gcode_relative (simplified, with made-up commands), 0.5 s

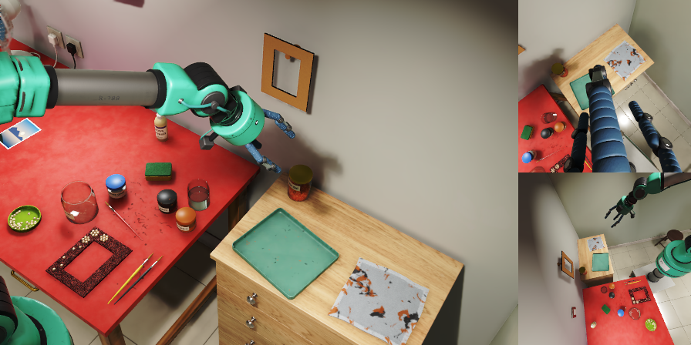R 618 -379 691, 48 -32 -82, -13 -95 29, 85. Camera -252 -751 1660, 61 28 -74, 46 -89 3

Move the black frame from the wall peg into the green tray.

G91 G1 X94.9 Y32.7 Z-51.3 A-2.0 B-20.2 C-1.6 S84.6
